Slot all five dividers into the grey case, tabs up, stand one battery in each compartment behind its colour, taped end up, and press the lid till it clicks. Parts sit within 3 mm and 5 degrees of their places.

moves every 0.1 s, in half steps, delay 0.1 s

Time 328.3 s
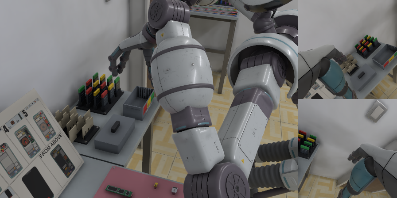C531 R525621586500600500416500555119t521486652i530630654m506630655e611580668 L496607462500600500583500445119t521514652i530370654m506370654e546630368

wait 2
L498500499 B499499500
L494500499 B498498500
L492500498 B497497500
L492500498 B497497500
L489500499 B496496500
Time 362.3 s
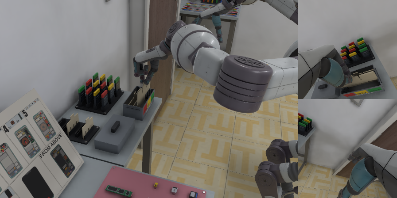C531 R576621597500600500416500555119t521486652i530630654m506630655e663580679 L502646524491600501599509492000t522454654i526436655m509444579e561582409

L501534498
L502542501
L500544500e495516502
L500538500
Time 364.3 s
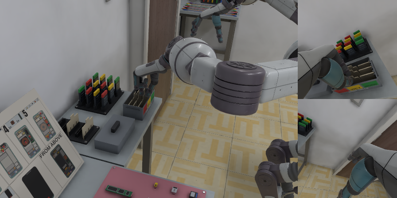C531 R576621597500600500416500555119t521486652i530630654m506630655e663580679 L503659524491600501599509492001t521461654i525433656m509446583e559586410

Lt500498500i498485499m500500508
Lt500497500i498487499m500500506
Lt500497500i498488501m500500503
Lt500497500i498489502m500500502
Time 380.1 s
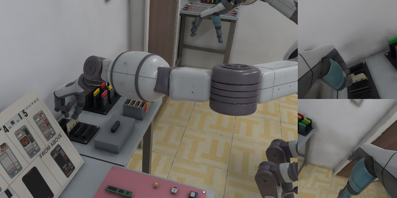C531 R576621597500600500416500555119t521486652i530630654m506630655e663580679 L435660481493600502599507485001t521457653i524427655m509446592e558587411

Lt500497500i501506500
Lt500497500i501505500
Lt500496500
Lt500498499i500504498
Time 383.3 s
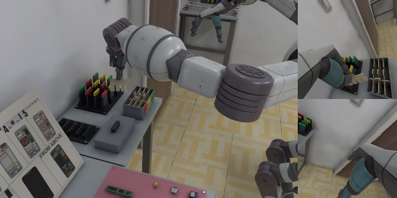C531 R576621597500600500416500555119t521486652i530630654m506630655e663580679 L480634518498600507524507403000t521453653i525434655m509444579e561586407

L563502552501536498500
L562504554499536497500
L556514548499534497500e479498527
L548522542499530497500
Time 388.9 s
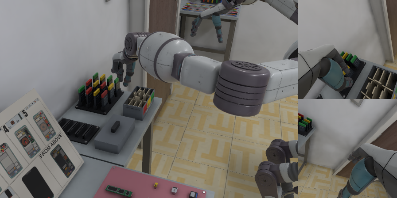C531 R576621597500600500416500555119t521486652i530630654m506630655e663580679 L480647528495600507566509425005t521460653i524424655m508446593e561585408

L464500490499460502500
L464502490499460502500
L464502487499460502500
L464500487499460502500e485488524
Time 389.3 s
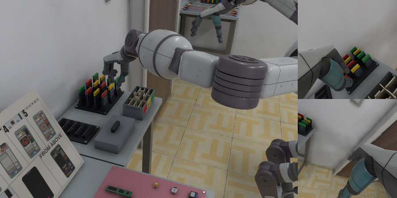C531 R576621597500600500416500555119t521486652i530630654m506630655e663580679 L472647525493600506584509447005t521460653i524424655m508446593e559581411

L464500487499462502500e484488526
L465504488499464502500e482488529
L469508490499466502500
L479520493498476499500
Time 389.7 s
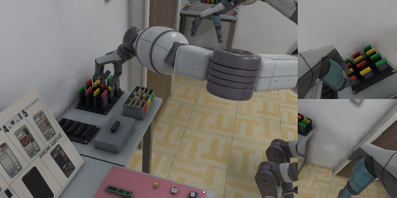C531 R576621597500600500416500555119t521486652i530630654m506630655e663580679 L464648523491600504596510475005t521460653i524424655m508446593e555578417

L490530497498488499500
L496522500
L498510499499498502500
L500500500
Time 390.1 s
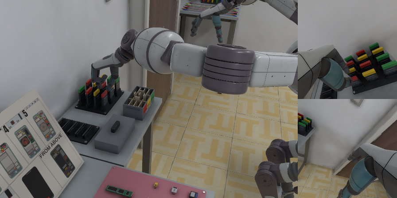C531 R576621597500600500416500555119t521486652i530630654m506630655e663580679 L461652522491600502598509483005t521460653i524424655m508446593e554578420

hold
L502500501
L501510498
L502520496
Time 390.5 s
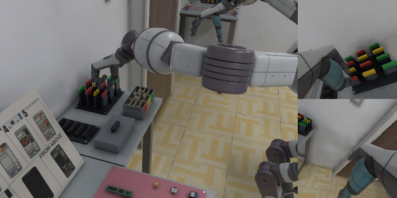C531 R576621597500600500416500555119t521486652i530630654m506630655e663580679 L462652522491600502598510483005t521460653i524424655m508446593e554578420

L501526498
L500522500t500498500i500502500
L500514500t500495500i501506500
L500506500t500495500
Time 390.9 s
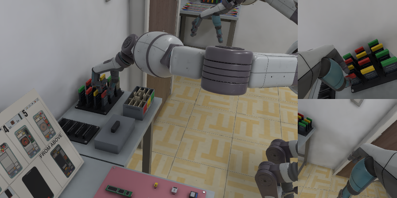C531 R576621597500600500416500555119t521486652i530630654m506630655e663580679 L462657522491600502598510483004t521459653i524425655m508446593e553579420

Lt500495500i501506500
Lt500495500i501506500
Lt500497499i500504499m500500499
L500502500t501494498i501507497m500500496
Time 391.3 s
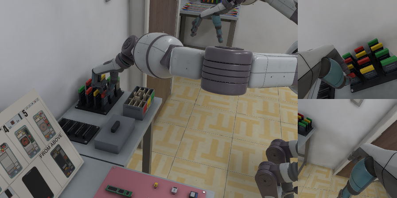C531 R576621597500600500416500555119t521486652i530630654m506630655e663580679 L462657522491600502598510483000t521455654i524429656m508446593e553579420

Lt501493497i501507497
Lt501490497i502509497m500500496
Lm500500496
Lt501491498m500500496
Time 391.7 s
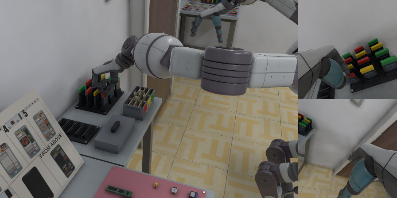C531 R576621597500600500416500555119t521486652i530630654m506630655e663580679 L462657522491600502598510483000t521455653i525430655m508446589e553579420

L500498500m500500496
L500482500
L500464500m500500496
L502436501
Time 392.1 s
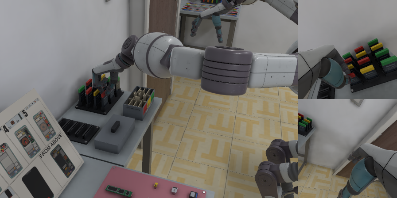C531 R576621597500600500416500555119t521486652i530630654m506630655e663580679 L462655521491600502598510483000t521454653i525430655m508446584e554578419

L504416502m500500496
L512402499e513484489
L525404495m500499498e517488482
L558436485
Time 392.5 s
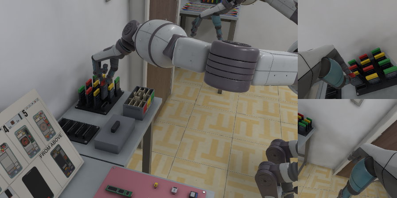C531 R576621597500600500416500555119t521486652i530630654m506630655e663580679 L463640522490600503598510483000t521454653i525430655m508446579e556575418

L587470481498500499500
L600496478
L594504482498500499500
L566516487
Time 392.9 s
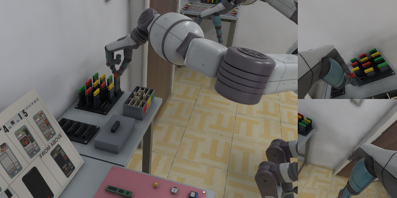C531 R576621597500600500416500555119t521486652i530630654m506630655e663580679 L481631517490599502598510483000t521454653i525430655m508445579e564580406

L533524493
L512520499
hold
hold
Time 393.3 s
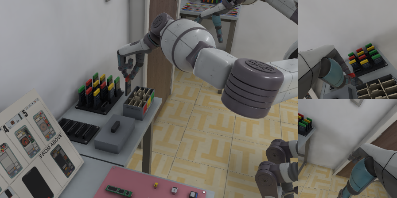C531 R576621597500600500416500555119t521486652i530630654m506630655e663580679 L487635516490600502598510483000t521454653i525430655m508445579e565582404

hold
L500514500499496497500
L498530499499492497500
L498546499
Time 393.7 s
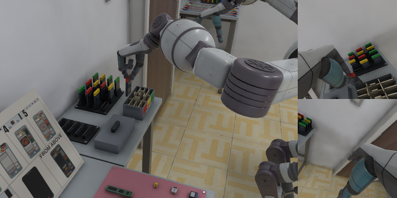C531 R576621597500600500416500555119t521486652i530630654m506630655e663580679 L488637516492600501599509485000t521454653i525430655m508445579e564582405

L498552499
L500558500500498500500
L500558500
L500550500
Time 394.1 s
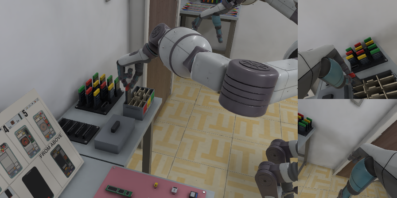C531 R576621597500600500416500555119t521486652i530630654m506630655e663580679 L487648516492600501599508488000t521454653i525430655m508445579e563583406

L499534497e497514501
L501524498e498514499
L500520500
L500516500
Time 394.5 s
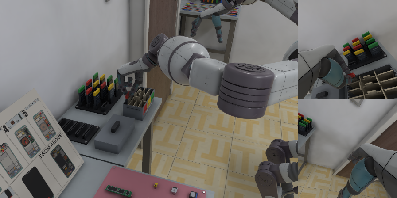C531 R576621597500600500416500555119t521486652i530630654m506630655e663580679 L487655516492600501599508488000t521454653i525430655m508445579e563586406

L500514500t502492497
L500508500
hold
hold
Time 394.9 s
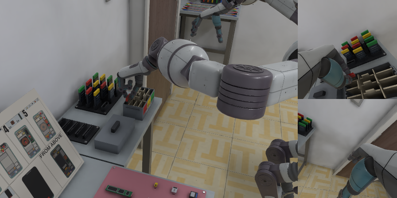C531 R576621597500600500416500555119t521486652i530630654m506630655e663580679 L487658516492600501599508488000t522454653i525430655m508445579e562586406

L500502500t501494498i500507498
Lt500498500i500502500
Lt500501500i500499500
hold
Li500499500
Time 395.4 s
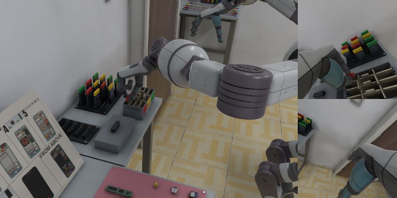C531 R576621597500600500416500555119t521486652i530630654m506630655e663581679 L487658516492600501599508488000t521456653i525429656m508445579e562586406

L500498500t500501500i500499500
L500488500t500503500i500497500
L500476500t500507500i499493499m500501503
L500468500500504500500t500505500m500500505
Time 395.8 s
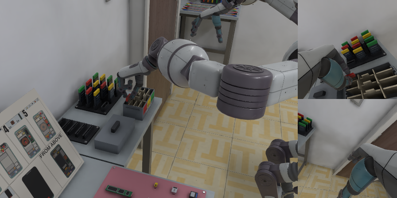C531 R576621597500600500416500555119t521486652i530630654m506630655e663581679 L487656516492600501599508488002t521458653i525427655m508445579e563585406

L495464504502506501500t500499500i499499500m500503507
L475464525502506501500t500499500i499501500m500501508
L455470546502504501500t500499500i500501500m500499505
L437482566m500498505
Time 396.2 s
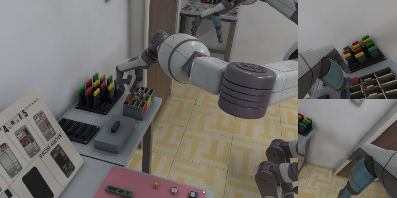C531 R577621596500600500416500555119t521486652i530630654m506630655e663580679 L484649519491600502598509484005t521460653i524424655m509447588e560580410

L430496572m500500503e451458583
L434506569m500500503
L444514558m500500502
L462522537501502503500
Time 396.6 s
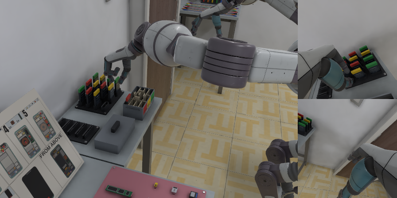C531 R576621597500600500416500555119t521486652i530630654m506630655e663580679 L470649533492600502598508484005t521460653i524423655m509446592e551573427

L483526516
L496518503
hold
hold
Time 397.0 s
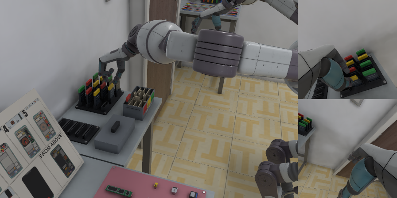C531 R576621597500600500416500555119t521486652i530630654m506630655e663580679 L467652537491600502598509483005t521460653i524423655m509446593e549573430

hold
L500510500
L500518500500498500500
L500522500
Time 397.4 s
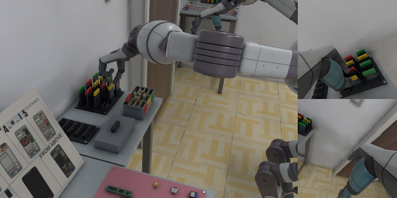C531 R576621597500600500416500555119t521486652i530630654m506630655e663580679 L467654537491600502598509483005t521460653i524423655m509446593e549573430

L500518500t500499500i500502500
L500512500t500495500i500505500
L500506500
Lt500495500i501505500
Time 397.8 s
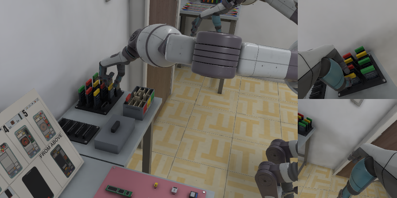C531 R576621597500600500416500555119t521486652i530630654m506630655e663580679 L467657537491600502598509484001t521458653i524426655m509446593e548574431

Lt500496500i501505500
Lt500500499i500501500
Lt500497498i500504498m500500499
Lt501493497i501507497m500501496
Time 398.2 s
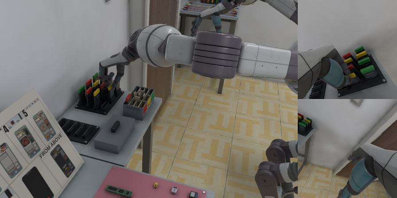C531 R576621597500600500416500555119t521486652i530630654m506630655e663580679 L467657537491600502598510484000t521456653i524429656m509446593e548574431

hold
Lm500500496
Lm500500496
L502498501m500500496
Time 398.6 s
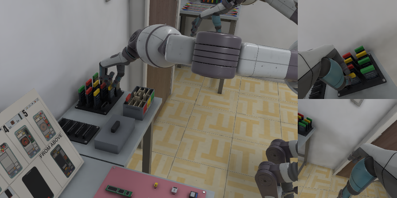C531 R576621597500600500416500555119t521486652i530630654m506630655e663580679 L467657537491600502598509484000t522455652i524430654m509446588e548574431

L500482500m500500496
L500464500
L500438500m500500496
L503418499
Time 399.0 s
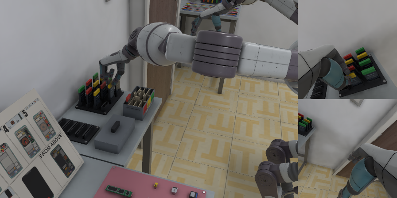C531 R576621597500600500416500555119t521486652i530630654m506630655e663580679 L467654537491600502598510484000t522455652i524430654m509446584e549573430

L509404496m500499497
L523404492e521478477
L555432482e527494458
L586468471m500499499e531514442
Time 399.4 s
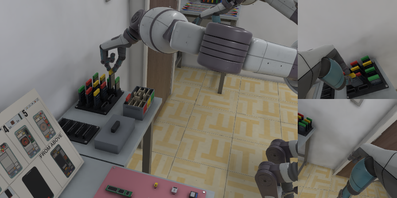C531 R576621597500600500416500555119t521486652i530630654m506630655e663580679 L470633536490599503598510484000t522455652i524430654m509445580e554568425

L596494465499500502500
L587506469
L559518479
L530526491
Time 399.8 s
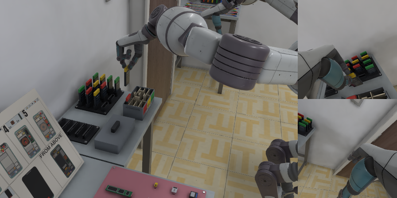C531 R576621596500600500416500555119t521486652i530630654m506630655e663580679 L489632529489599503598512484000t522455652i524430654m509444579e560573413

L510522498
hold
hold
L501498498
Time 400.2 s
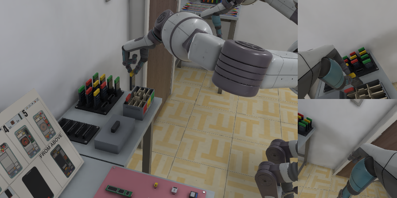C531 R576621597500600500416500555119t521486652i530630654m506630655e663580679 L491635529490599502598511484000t522455652i524430654m509444579e560574413

hold
hold
L500516500
L501532498497498501500
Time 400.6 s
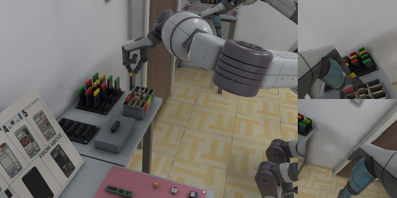C531 R576621597500600500416500555119t521486652i530630654m506630655e663580679 L491635528490599502598511484000t522455652i524430654m509444579e560574413

L501548498
L502554501
L500560500
L500558500502500501500
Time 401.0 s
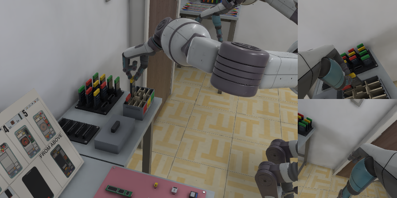C531 R576621597500600500416500555119t521486652i530630654m506630655e663580679 L491644528489599501598511484000t522455652i524430654m509444579e559575414

L500548500
L502534501
L502524501
L500518500
